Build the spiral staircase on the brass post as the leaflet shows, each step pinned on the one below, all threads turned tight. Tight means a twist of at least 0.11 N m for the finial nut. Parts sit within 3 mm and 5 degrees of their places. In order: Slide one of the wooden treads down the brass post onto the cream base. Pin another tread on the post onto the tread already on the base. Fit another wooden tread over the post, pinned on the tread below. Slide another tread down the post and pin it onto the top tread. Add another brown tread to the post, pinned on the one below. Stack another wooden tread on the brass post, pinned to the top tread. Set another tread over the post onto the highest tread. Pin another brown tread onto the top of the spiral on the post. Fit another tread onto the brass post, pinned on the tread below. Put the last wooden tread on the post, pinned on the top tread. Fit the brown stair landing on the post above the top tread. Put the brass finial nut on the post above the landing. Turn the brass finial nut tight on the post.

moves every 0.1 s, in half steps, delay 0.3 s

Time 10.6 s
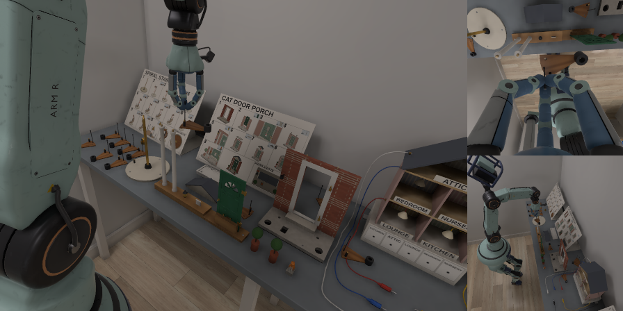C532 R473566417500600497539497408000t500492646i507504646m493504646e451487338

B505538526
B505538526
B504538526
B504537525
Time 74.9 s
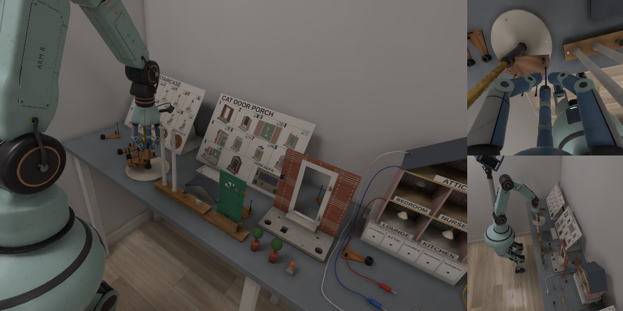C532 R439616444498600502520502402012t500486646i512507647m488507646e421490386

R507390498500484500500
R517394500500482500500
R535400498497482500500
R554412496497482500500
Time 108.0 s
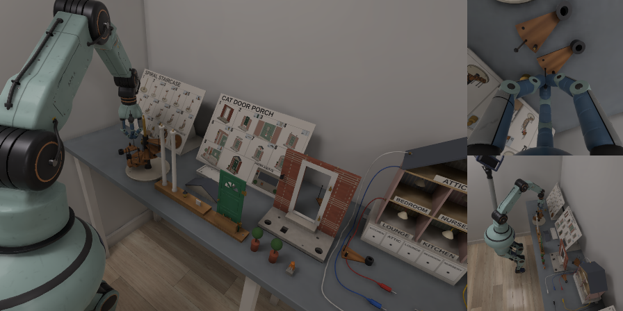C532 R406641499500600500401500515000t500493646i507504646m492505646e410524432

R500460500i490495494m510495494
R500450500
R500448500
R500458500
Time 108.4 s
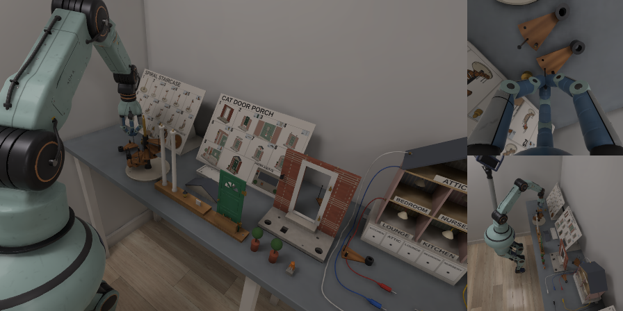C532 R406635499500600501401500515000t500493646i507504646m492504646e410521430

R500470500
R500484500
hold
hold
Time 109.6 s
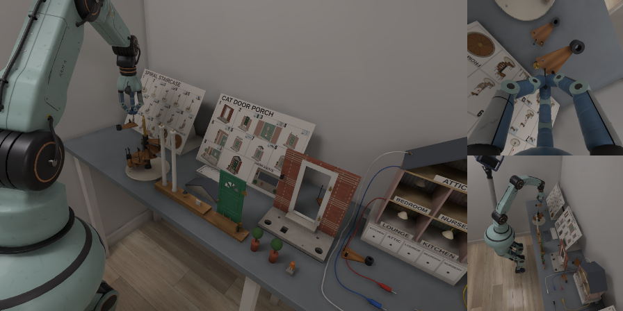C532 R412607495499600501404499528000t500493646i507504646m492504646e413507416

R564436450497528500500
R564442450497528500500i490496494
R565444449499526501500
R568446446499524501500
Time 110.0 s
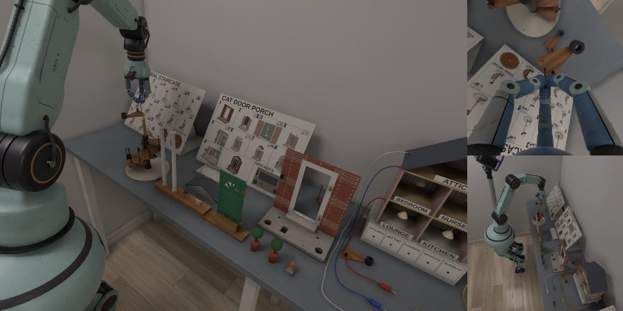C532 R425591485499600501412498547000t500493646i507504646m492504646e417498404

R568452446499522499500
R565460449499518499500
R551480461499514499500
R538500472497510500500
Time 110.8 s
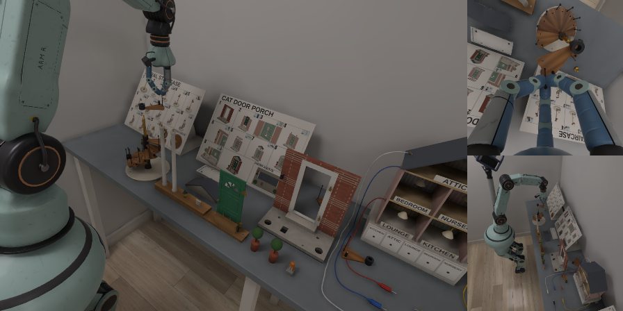C532 R448578467498600501427498568000t500493646i507504646m492504646e421491389

R501508501
R503516503
R501518501
R500518500
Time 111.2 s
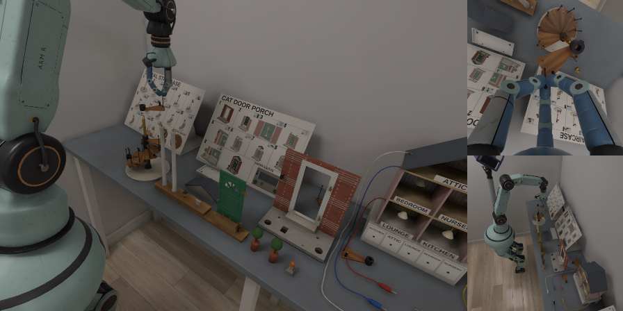C532 R448579467498600500427499568000t500493646i507504646m492504646e422491389

R500516500
R500516500
R500514500
R499512501
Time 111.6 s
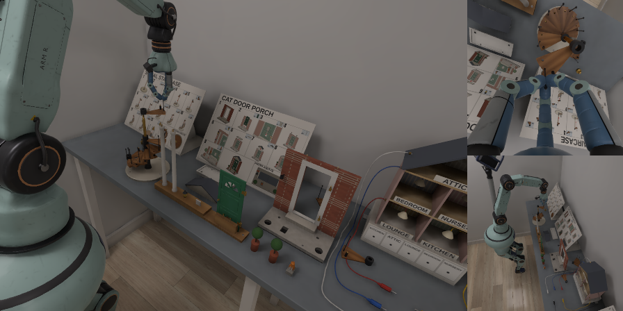C532 R448582467498600500427499568000t500493646i507504646m492504646e422492390

R500510500
R500510500
R500510500
R500512500
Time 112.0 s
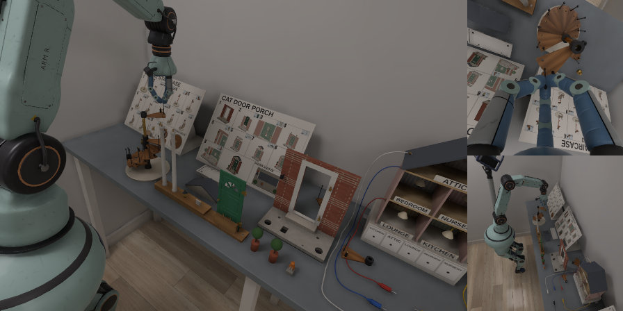C532 R448585468498600500427499568000t500493646i507504646m492504646e422492391

R500514500
R499516499m511494493
R499518499
R497524500
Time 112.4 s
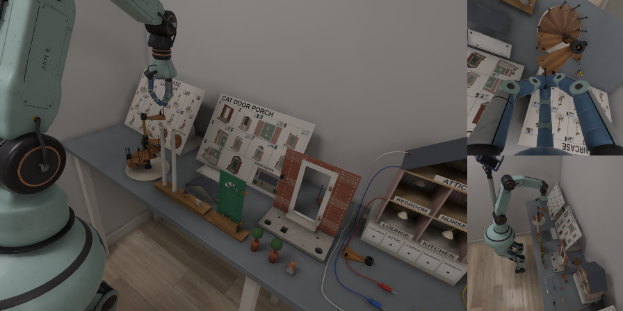C532 R448588468498600500427499568000t500493646i507504646m492505646e423493392

R499534501
R500540500
R501536499
R500526500
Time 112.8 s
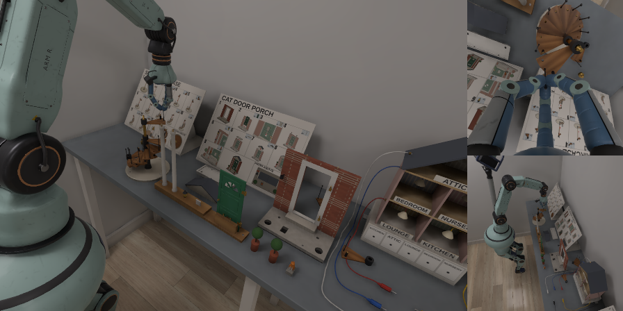C532 R448593467498600500427499568000t500493646i507504646m492504646e423494394

R500520500
R500514500
hold
hold
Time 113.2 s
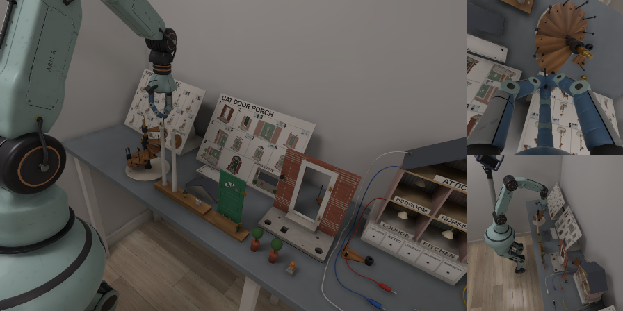C532 R448600467498600500427499568000t500493646i507504646m492504646e424495396

hold
R500504500501502501500
R500506500
R500508500
R500508500
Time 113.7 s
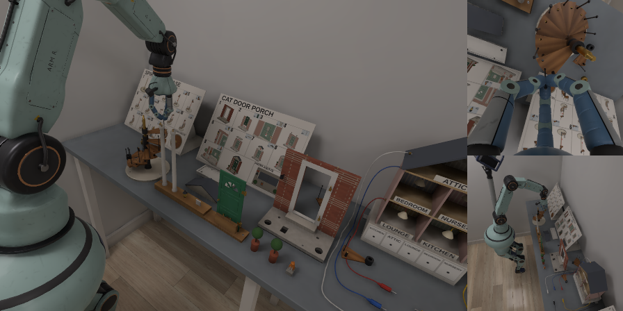C532 R448600467498600500427498568000t500493646i507504646m492504646e424495396

R500508500
R500508500
R500508500
R500506500
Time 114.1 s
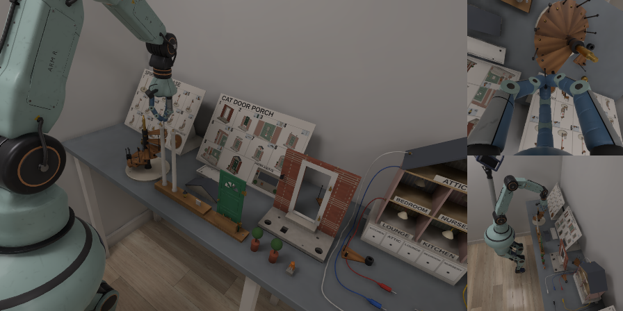C532 R448602467498600501427498569000t500493646i507504646m492504646e425496397

R500504500499500501500i489497495
R501504501499500504500t500506497i491498496m509495495
R501502501499500504500t500504498i493498497m507496496
hold
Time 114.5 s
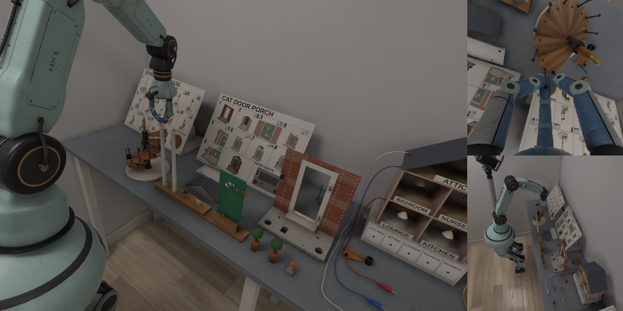C532 R448604467497600501427498569000t500493646i507504646m492504646e425496398

hold
R500502500t500504498i495498497m506497497
Rt500501499i498499499m502499499
Rt500499500i501501500m499501500
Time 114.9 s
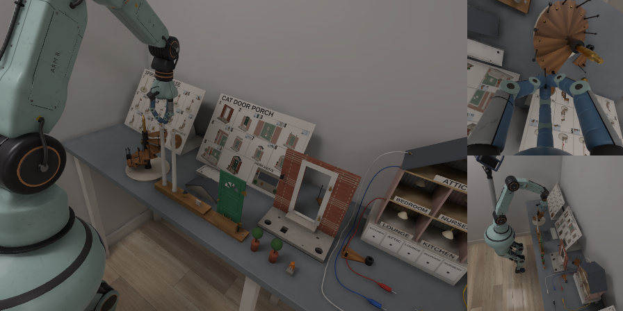C532 R448604468495600500427497569001t500493646i507505646m492505646e426497398

Rt500497500i503502500m497502500
Rt500496500i504503500m496502500
Rt500496500
Rt500497500i503501500m499501500
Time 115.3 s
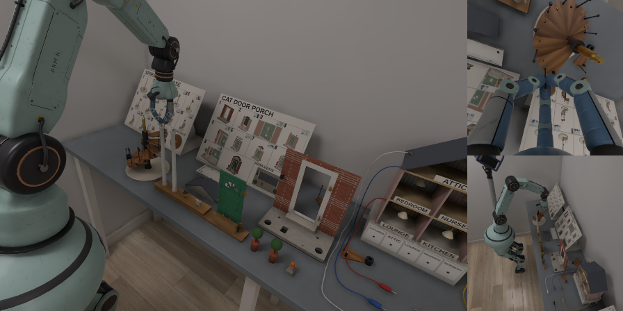C532 R448604468495600500428497569004t500491646i508505646m490506646e426497398

Rt500498500
Rt500498500
Rm499500500
hold
hold
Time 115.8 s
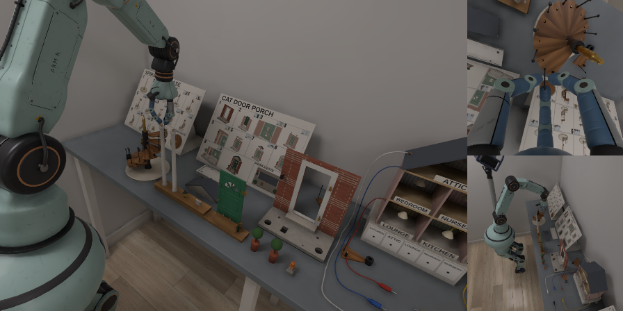C532 R448604468495600500428497569012t500486646i512507646m488507646e426497399

R500474500
R493452504500498500500
R469458523499492499500
R443480545500484497500
R429512557500480497500
R428536558501480499500
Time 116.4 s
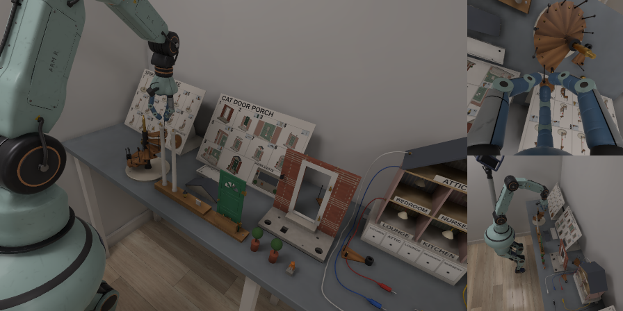C532 R447598468496600500427497568013t500486646i512507646m487507646e424495397

R431554555501478499500
R435562551501478499500
R444572544501478499500
R453582538501478499500
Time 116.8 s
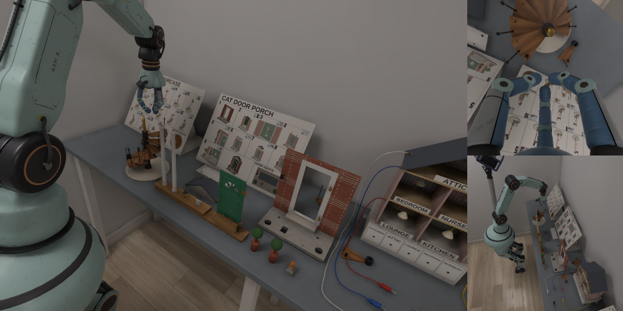C532 R432602480498600499418499557013t500486646i512507646m487507646e420500407

R467588526501480499500
R478588518503484500500
R487576507503490500500
R496554502
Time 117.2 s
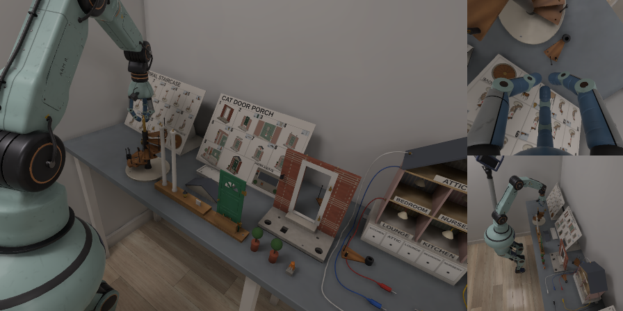C532 R421618489500600498409500542013t500486646i512507646m487507646e417509419

R500530500
hold
hold
hold
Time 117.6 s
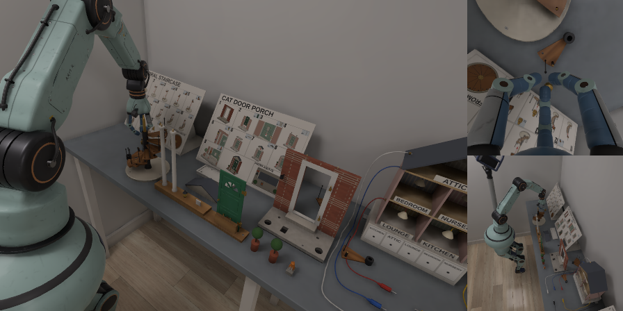C532 R418632490500600499407500536013t500486646i512507646m487507646e416515424

hold
R500508500501498499500
R500516500503496500500
R500520500
R500520500
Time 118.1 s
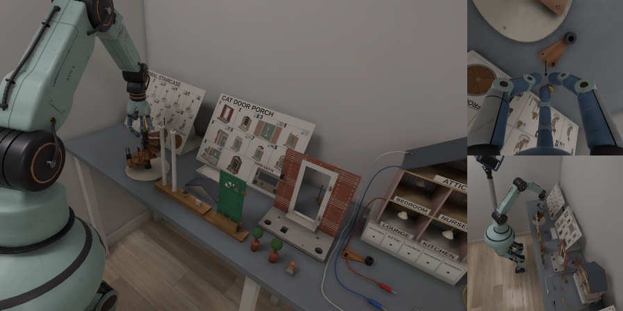C532 R418633491500600500407500536013t500486646i512507646m487507646e416515424

R500522500
R500524500
R500520500
R500512500
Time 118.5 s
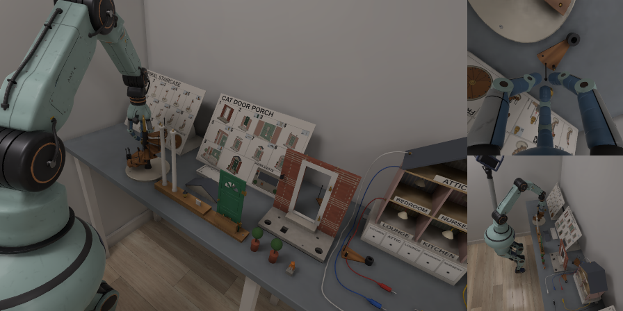C532 R418638491500600501406499535013t500486646i512507646m487507646e417517426

R500506500
hold
hold
Rt500504500i496498500m504498500
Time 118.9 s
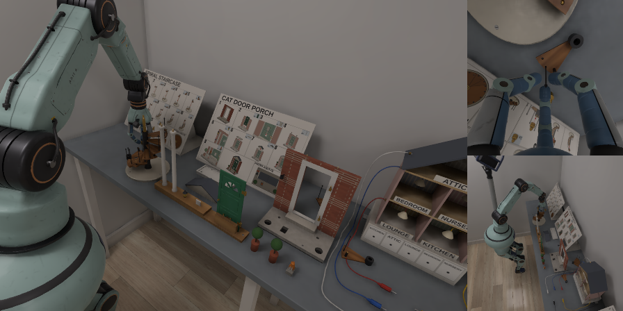C532 R418641491500600501406499535013t500486646i512507646m487507646e417519427

hold
Rt500504500i496498500
Rt500504500i496497500m504498500
Rt500504500i496497500m504498500
Rt500504500i496497500m504498500
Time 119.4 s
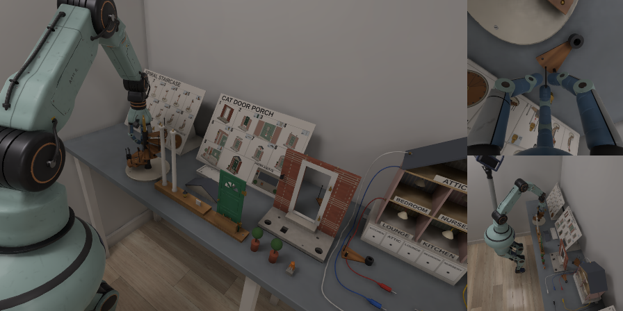C532 R418641491500600501406499535007t500489646i509506647m490506646e417519427

Rt500501499i497498498m502499498
Rt500504497i493496495m506496495
Rt500508495i489494492m510494493
Rm511494494
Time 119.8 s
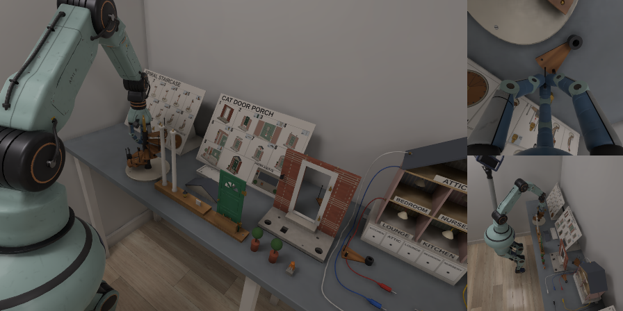C532 R418641491500600501406499535002t500491647i507504648m492505647e417519427

R500498500
R500492500
R500482500m510495494
R500470500
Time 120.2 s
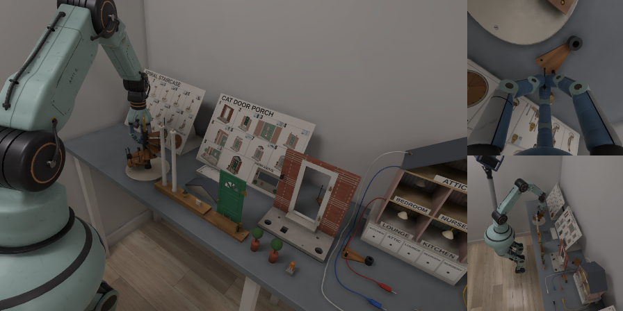C532 R418641491500600501406499535000t500492646i506504646m492504646e417519427

R500460500
R500454500
R500450500
R499458499
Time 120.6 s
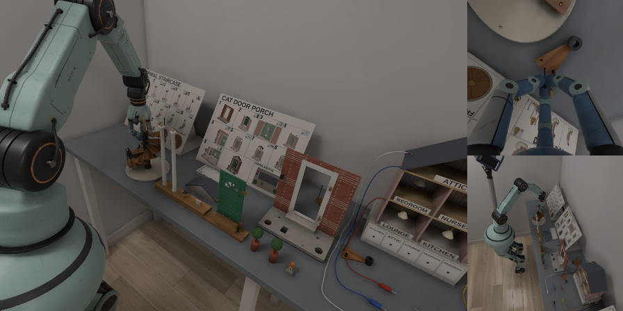C532 R418635491500600501406499535000t500492646i506504646m493504646e416516425

R499468499
R500484500
hold
hold
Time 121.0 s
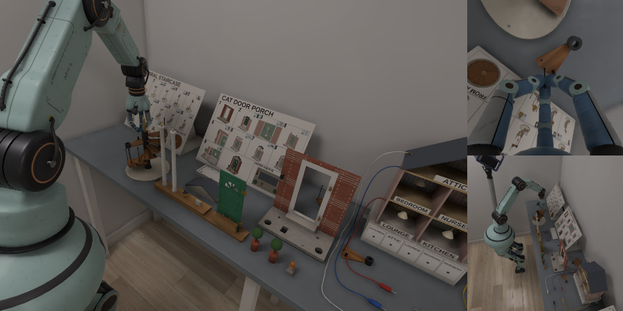C532 R418626490500600501406499535000t500492646i506504646m493504646e416511421

hold
R500478500
R501452499
R506428497
R508412494
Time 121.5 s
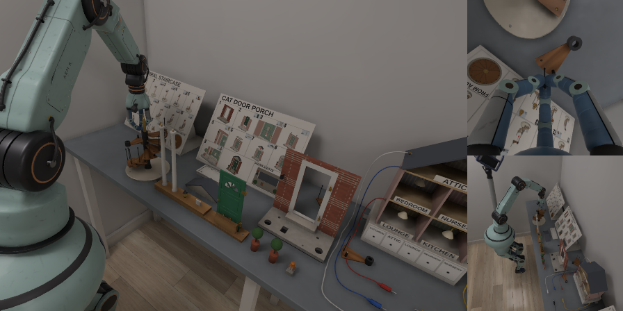C532 R418625490500600501406500535000t500492646i506504646m493504646e416510420

R515406490497498500500
R522408485
R531412479
R538416472t500508496i491494494
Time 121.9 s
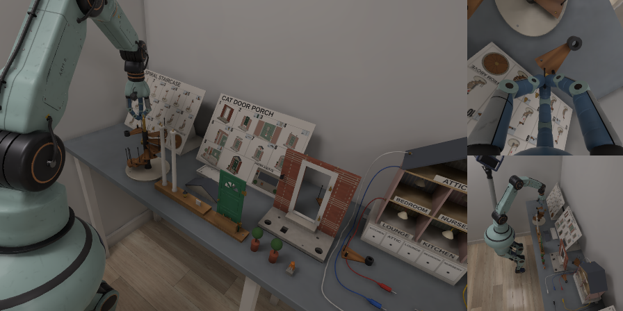C532 R419611490500600501406499535000t500492646i506504646m493504646e416505414

R546420466
R554428463
R556438462499498501500
R554448461
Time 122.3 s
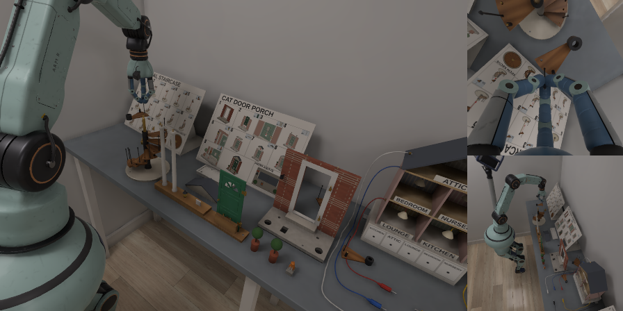C532 R427589484500600501406500534000t500492646i507504646m493504646e418497402

R546474466
R532500478
R517508491
R506502497499500499500
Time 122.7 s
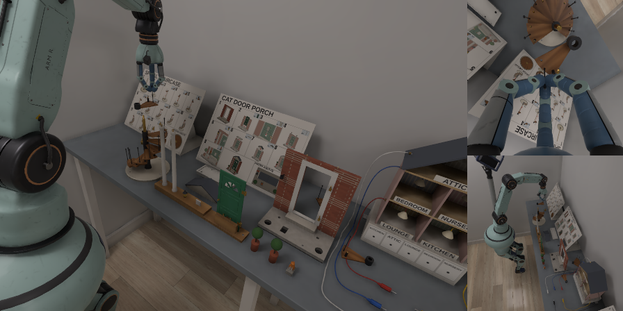C532 R437577477499600501406499533000t500492646i507504646m493504646e420494395

hold
Rm509494495
R499502501
R500510503
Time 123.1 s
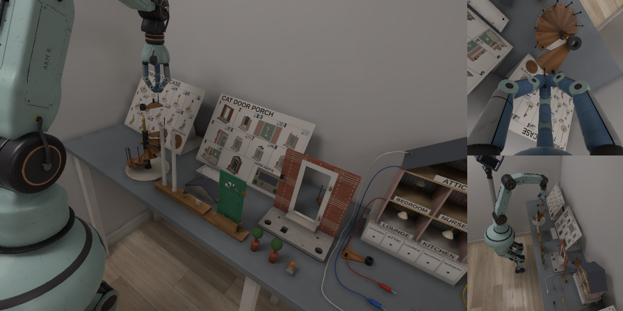C532 R442577474499600500406499533000t500492646i507503646m493504646e421493394

R500518503497502500500
R500522503
R500520503
R500518500
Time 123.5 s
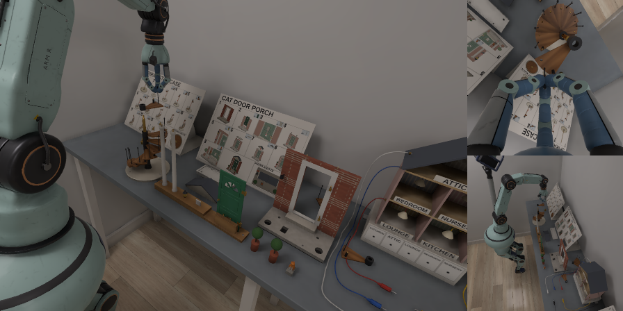C532 R442579475499600499406500533000t500492646i507503646m493504646e421494395

R501516499
R500514500
R500512500
R500510500
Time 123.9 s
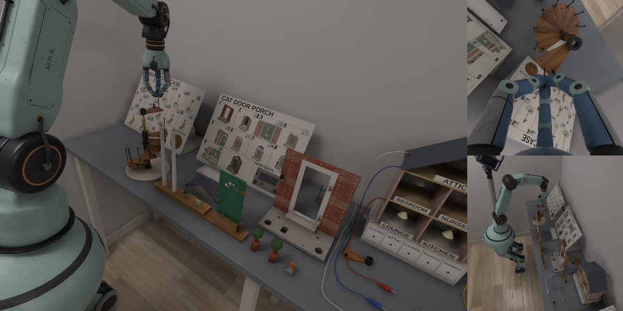C532 R442583475499600498406500534000t500492646i507503646m493504646e421495396

R500510500
R500510500
R500510500
R500512500
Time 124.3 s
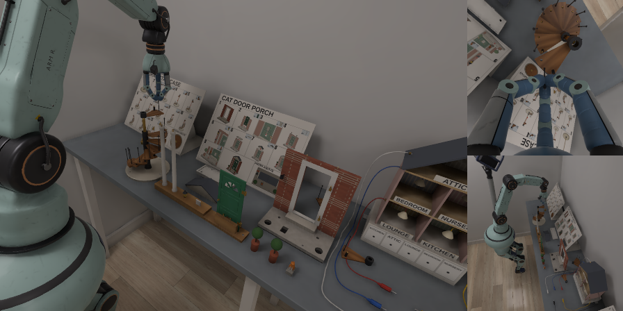C532 R442586475499600499406500534000t500492646i507503646m493504646e422495397

R499516499
R499522499
R499526499
R499526499
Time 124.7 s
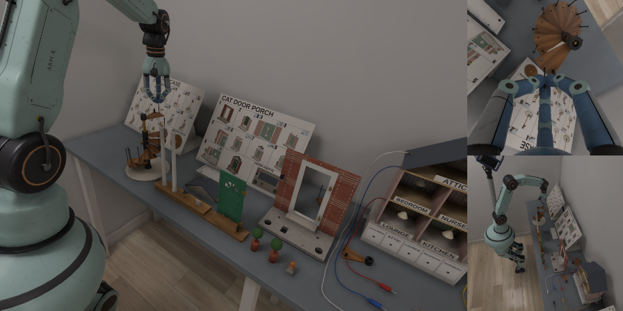C532 R442588475499600499406500534000t500492646i507503646m493504646e422495398

R500524497
R500518500
R500514500
hold
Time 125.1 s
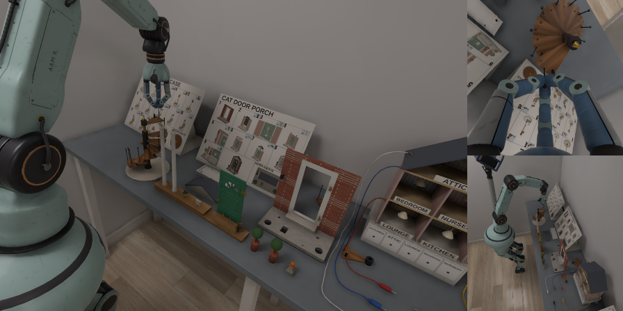C532 R442594474499600498406500534000t500492646i507503646m493504646e422496399

hold
hold
R501502501501500501500
R501504501502500504500
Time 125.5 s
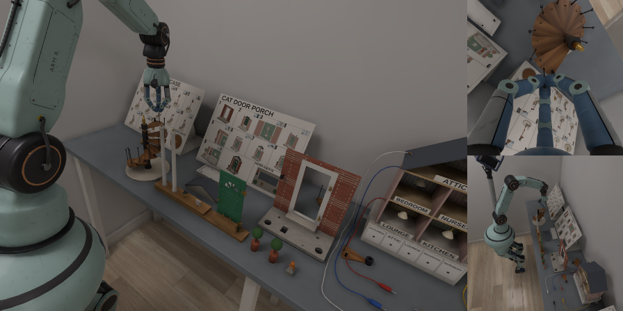C532 R442596474499600498406500534000t500492646i507503646m493504646e422497400

R501508499
R501508499
R500508500
R500508500
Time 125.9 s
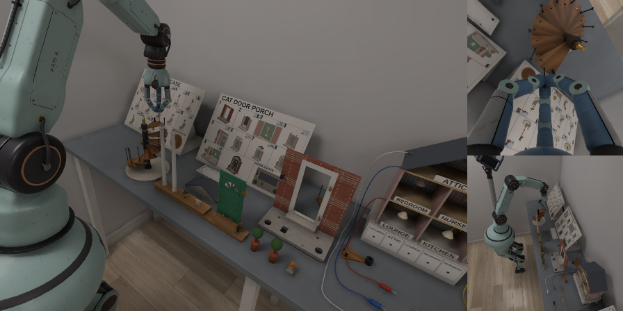C532 R442597474498600499406498534000t500492646i507503646m493504646e423497400

R500508500
R500506500
R500504503497500503500
R500504503496500504500
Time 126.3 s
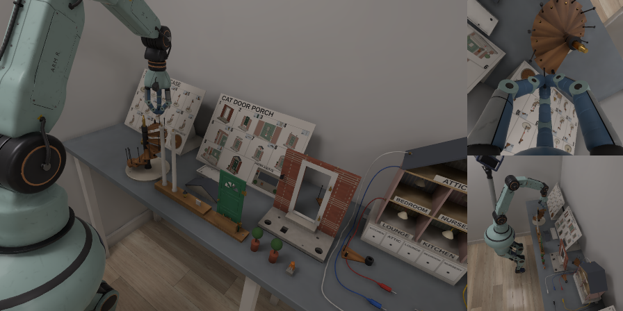C532 R442599474498600499406498534000t500492646i507503646m493504646e423497401

R501504501
R500502500499498501500
hold
R500500500
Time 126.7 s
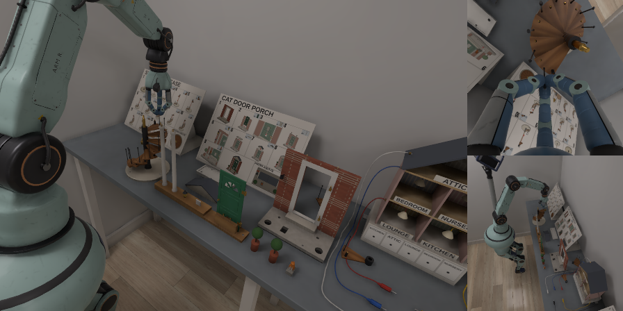C532 R442599475496600497406497534000t500492646i507503646m493504646e424498402

Rt500506497i494496497m507496496
Rt500502499i498499499m503498499
Rt500499500i501501500m499501500
Rt500497500i503501500m497502500
Rt500496500i504502500m496502500
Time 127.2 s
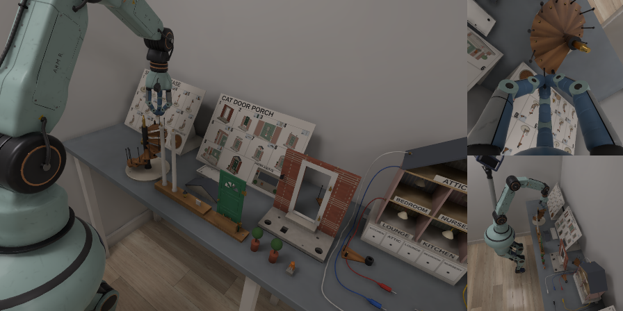C532 R442599475495600497406497533001t500491646i507504646m492504646e424499402

hold
Ri503502500
Rt500499500m499501500
Rt500499500
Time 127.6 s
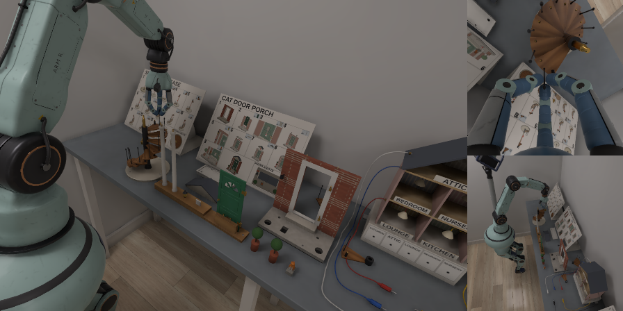C532 R442599475495600497406497533007t500488646i510505646m489506646e424499402

Ri501501500
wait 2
R501472499500504500500
R506444494501506499500
R526428478506514497500
R549430461507522496500
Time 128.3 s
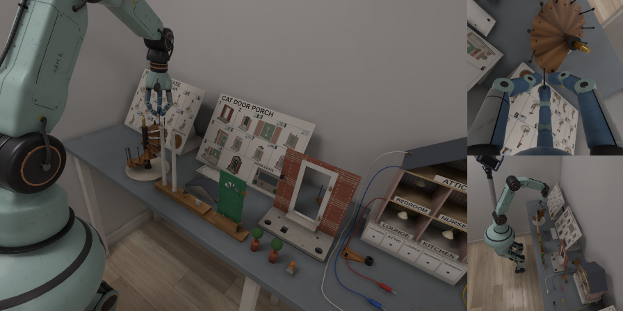C532 R442599475495600497406497533012t500486646i512507646m488507647e424499402

R569448445508526497500
R582472437510528496500
R587492431510532493500
R586504430510534493500
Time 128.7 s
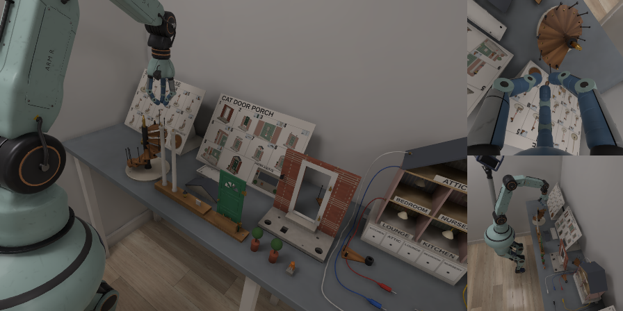C532 R449584469497600502411497545012t500486646i512507646m488507647e423492390

R583510433511534491500
R583514436511536491500t500494500i505503500m494503500
R582516437510536490500t500490500i509505500m491506500
R581518436510536490500m492505500
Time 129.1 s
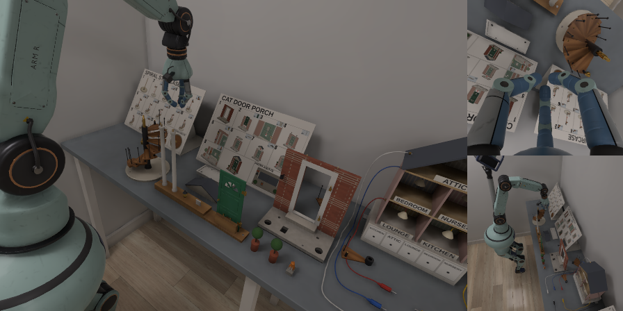C532 R468583455503599510424495565012t500486646i512507646m488507647e423489380

R581518436510536490500
R579518437510536490500
R579518437510536490500
R581518439510536490500
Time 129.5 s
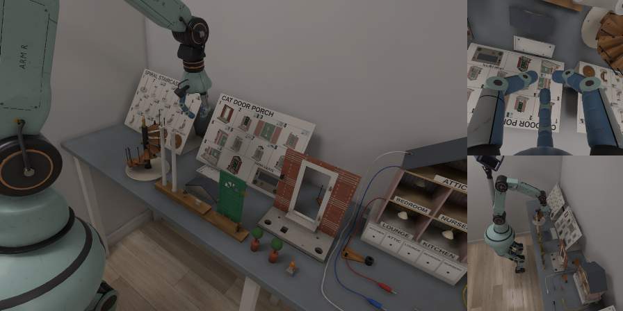C532 R486587441512598517444493582030t500477646i520511646m480511646e424488376

R582520437508534488500
R585520434510534487500
R585520434508534488500
R586520433508532488500
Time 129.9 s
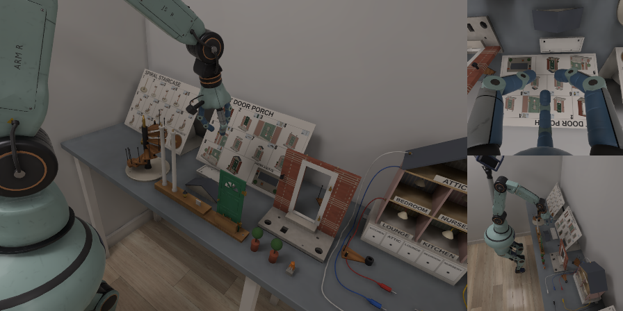C532 R504590428523595520467489594032t500476646i521512646m479512647e427488375

R586522433507530490500
R585522434505528489500
R572518445503522491500
R556512459501514493500
